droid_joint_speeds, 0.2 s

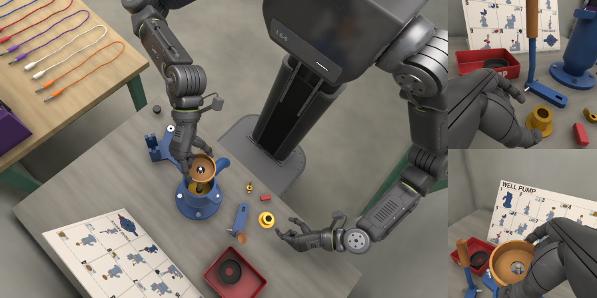R joints 43 43 -63 126 35 -57 82, 444 -6 297, -8 60 -80, 99 13 0, 44, tips 13 3 105, 13 80 106, 5 38 52, -9 36 47, -18 35 43. L joints -20 38 -4 88 106 -48 -34, 340 256 69, -14 -74 -66, -98 19 0, 27, tips 13 -12 105, 13 -67 106, 6 -36 62, -8 -34 55, -18 -33 50. Torso joints 815. Base. Camera 616 144 962, -34 -20 -92, -68 73 9

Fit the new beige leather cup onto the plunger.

[-0.07, 0.01, -0.20, -0.28, -0.03, 0.40, -0.17, 0.64, 0.000, 0.000, 0.000, 0.000, 0.000, 0.000, 0.000, 0.000, 0.000, 0.000, 0.000, 0.000, 0.000, 0.000, 0.000, 0.00, 0.00, 0.00, 0.00, 0.00, 0.00, 0.00, 0.57, 0.000, 0.012, -0.001, 0.000, -0.009, -0.001, 0.000, 0.000, 0.000, 0.000, 0.000, 0.000, 0.000, 0.000, 0.000, -0.001, 0.000, 0.000, 0.00]
